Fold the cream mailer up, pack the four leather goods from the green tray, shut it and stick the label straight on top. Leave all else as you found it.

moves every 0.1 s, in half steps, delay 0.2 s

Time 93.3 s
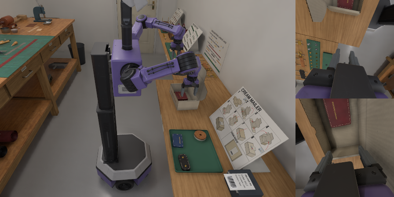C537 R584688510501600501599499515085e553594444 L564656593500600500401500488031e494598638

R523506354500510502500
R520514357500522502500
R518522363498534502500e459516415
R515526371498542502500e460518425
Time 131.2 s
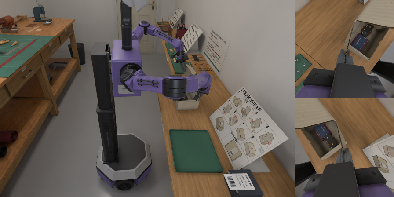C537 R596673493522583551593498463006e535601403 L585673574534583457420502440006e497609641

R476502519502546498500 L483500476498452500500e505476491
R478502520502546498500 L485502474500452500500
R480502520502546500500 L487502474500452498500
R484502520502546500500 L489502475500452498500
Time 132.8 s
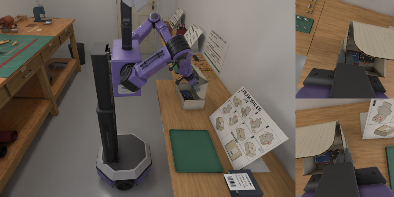C537 R598674508561579509515500401006e540576444 L590674560560579508514500401006e519589618

R514538502508498451500e545554531 L514538504506500450500
R516540500507498453500e554572520 L515540506505502454500
R514530502506498466500 L512530503504502466500
hold
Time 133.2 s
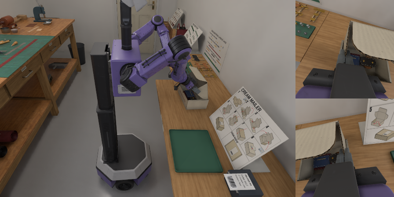C537 R600678509578562510512500401006e544580452 L592679560578562513517500401006e525594614

R504508500 L502506500
hold
hold
R500502498500500500500
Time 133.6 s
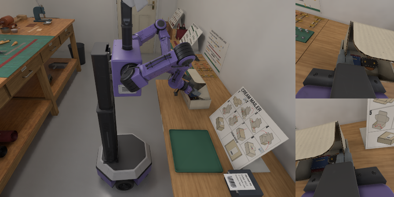C537 R601682509586549512513501401006e549587453 L594683560586549513516499401006e529599613

hold
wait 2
L498502500500500498512
L490506501500500496520
L460512497500502500500
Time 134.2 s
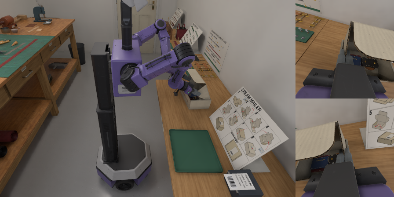C537 R601682509586549512513501401006e549588453 L594683560586549513516499401006e529599613

L434514498501504506500
L431502520506506521500
L449486544510510533500
L474468555513516542500
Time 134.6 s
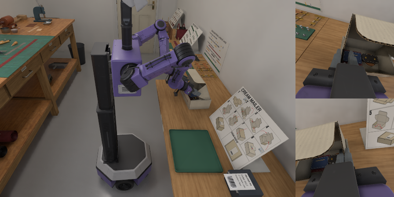C537 R601682509587549512513501401006e549588453 L587684560586550512514500401026e529600614

L486456551515522544507
L498446534518528540500
L504440521520530538512e427432506
L509436509522534535500
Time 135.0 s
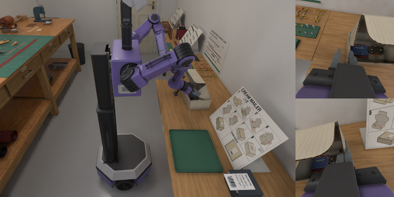C537 R601682509587549512513501401006e550588453 L582680568574567510505509401034e517591621

L512434503522534533505
L512434501520536533500
L514434502520536533505e472468485
L514438498520536533500e485484492
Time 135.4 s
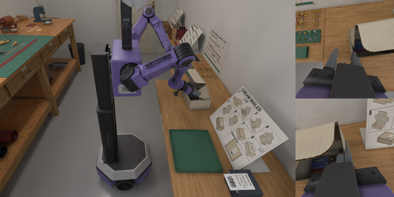C537 R601682509587549512513501401006e550588453 L583671570563578507487519403043e506581621

L513442493521538531504
L514448485519540530500
L517456478517540530504
L520466470515542528500
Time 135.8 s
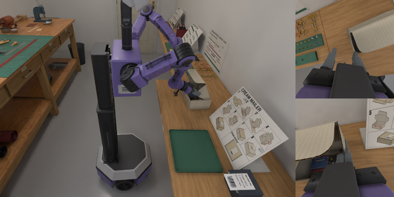C537 R601682509587549512513501401006e549588453 L585660570548588505461526412052e503577619

L522474464513544528504
L525478459513544526500
L525482455511546525503
L526486451509546523500e559518462
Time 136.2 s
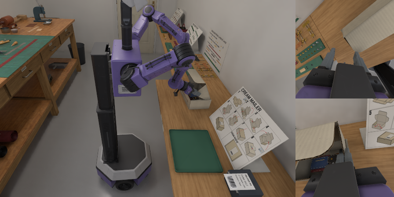C537 R601682509587549512513501401006e549588453 L588654565534594503438525426060e508577616

L526488449509546523503e559522460
L526492445507546523500
L527496443507546523500
L525504436503546523500
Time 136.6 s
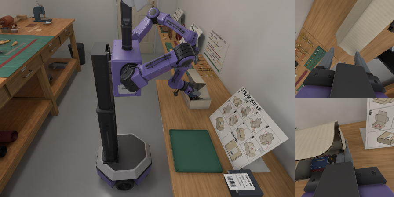C537 R601682509586549512513501401006e549588453 L593652558522598502418519445066e517580610

L524508432503546523503
L524512428501546522500
L522512432501544522500
L516510449500532516500
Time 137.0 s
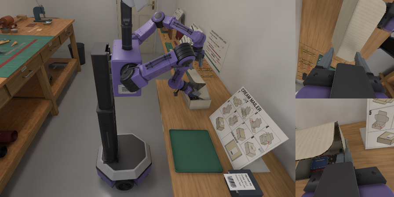C537 R601682509586549512513501401006e549588453 L597652548509600501405508469069e526584601

hold
hold
hold
hold
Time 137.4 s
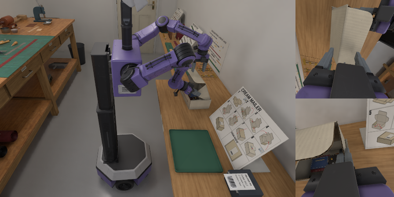C537 R601682509586549512513501401006e549588453 L599654540500600500401500485069e534589592

hold
hold
hold
L502500502
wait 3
L502522502500502500503
L502542504e509520511
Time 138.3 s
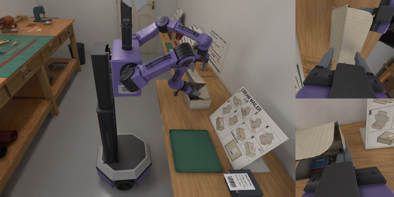C537 R601682509586549512513501401006e549588453 L599654540500600500401500486069e534589591

L504560504e513528512
L506564503500500500495
L510560503
L512556503500500500486
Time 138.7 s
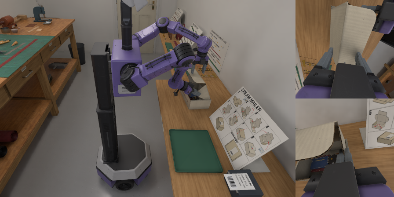C537 R601682509586549512513501401006e549588453 L599659540500600500401500486072e535591592

L514546502
L514542504500500498485
L514534502501500494500
R502498502500500500512 L508534501501500492500
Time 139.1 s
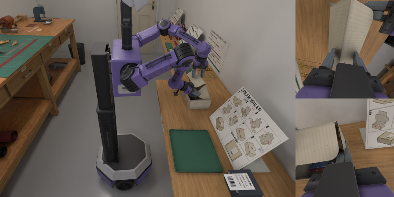C537 R601682509587549512513501401006e550588453 L601667541500600500401500486057e537595592

R500498504500500498500e503506494
R492500503500500498516e506510487
R464506498500500502500e512524467
R437512487497498508500e515532443
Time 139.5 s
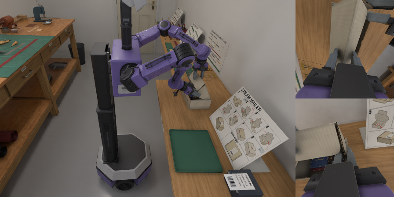C537 R601683509586549512513501401018e550588453 L603670541504600501401504486044e537596592

R443510455496498520500e501520403
R470502426495498528500e479496381 L500510500500500498497
R508492414497498526500 L492518499502500484496
R531490419498498520500 L480528498505500470510
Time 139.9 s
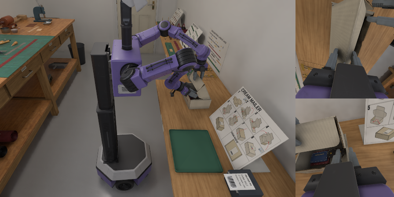C537 R595684508585551512513500401027e552592445 L603671541504600500401504486043e538597592

R544488429499500512500 L470536497505500460500e473466529
R546490433499500512500 L468536496505500456500e471462521
R532498429494504519500 L468540496505500456490e475462507
R514506427488508531500 L470540497505500456492e481462490
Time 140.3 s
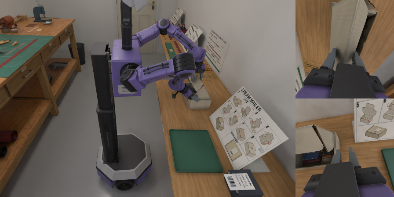C537 R596683495578562511514500401027e546589428 L601674541514599502402514487053e535593595

R497514423487510541500 L470544497505500458500e487466476
R487516424489510545500 L472546497505500458500e494472463
R485516424495510548500 L476548497505500458500e501482454
R484514426499510548500 L480546498504500464500
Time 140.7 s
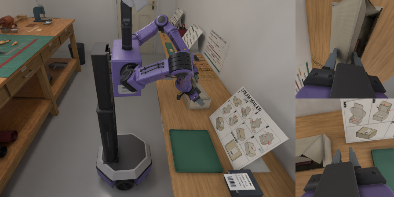C537 R600683484570571507512498401027e540585422 L597680540538592505408538488047e532587595

R484512428506510549500 L486530498501500488500
R484512430515512546500 L492514499498500516507
R485512434523514541500 L492504499496500538500
R487512438528518535500 L490502497495500548511
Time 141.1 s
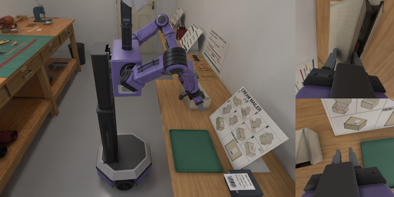C537 R598685470547588501507498400027e534581419 L593688540558581508420559489047e532585589

R490510443531524528500 L484506496492500551500
R492508449530526520500e462552425 L480506496492500549500
R494506465523522513500 L482506498494500536500
hold
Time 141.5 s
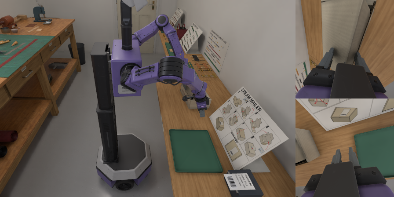C537 R596687461530595509499510401027e529586407 L592688540542590506410543488067e532587591

hold
R498500498
hold
L498502500500500502500
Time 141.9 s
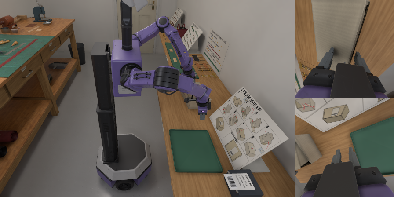C537 R595688455525595518487522403027e525591400 L590689539525597503404525487067e534590594

R500500500
hold
hold
R498502486510512503500 L490506499498500516514
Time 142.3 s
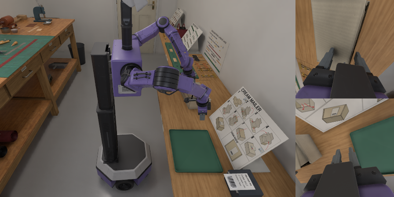C537 R595688455525595518486522403027e525591400 L589689539524597503404524487067e534590594

R497504470520522504500 L482510498497500530519
R497504455529532507500 L478514497493500540500
R498506451533536508500 L482516496493500540500
R496506449533536508500e440564441 L486520496494500534500
R496504449534536506500 L492520499497500524500
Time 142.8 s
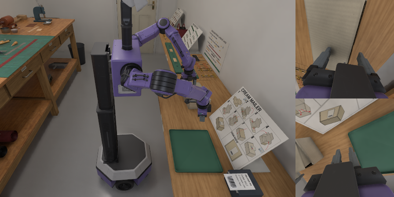C537 R594688451525594523477529407027e522595396 L588690539513599502402513486086e535593595

R498504451534536506500 L496520500
R495504453536536506500e444546465 L498518500
R495506455536534504500e468480496 L498514500
R498504451534534500500e486432519 L498504500
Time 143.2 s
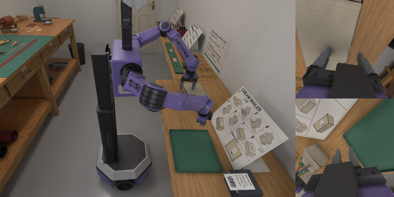C537 R594689443528589535458544421027e512605387 L586693539498600500401498486086e538599594

R502504444533536494500e498412532 L498482502500500498500e495494509
R505502436531538492500e500426532 L500460504501498494490
R506502432531540490500e501444526 L510452517499488490500
R504502430530538487500e500464518 L517458530499478488492
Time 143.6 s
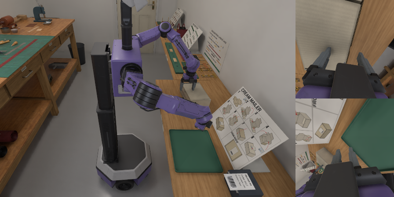C537 R593690436534581547445558440027e508600387 L586693538497600500401497486086e538599594

R504502430530538485500e497478510 L523468543499468488500
R506502430530538483500e498490504 L527474549499462488491
R506500430528538481500e498500500 L528476552499460488500
R504500426529538479500e495508493 L528476552499460488491
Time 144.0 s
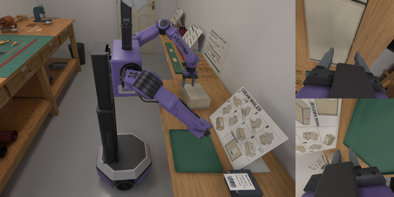C537 R594690426547572551438568461027e508592391 L587687541503600499402503479068e535595598

R505500422527538477500e491516489 L526476551499462488500
R503502420525540475500e490524485 L525476549499464488500
R504502416521540474500e490528483 L518482534499474492500
R502502414519538472500e490534481
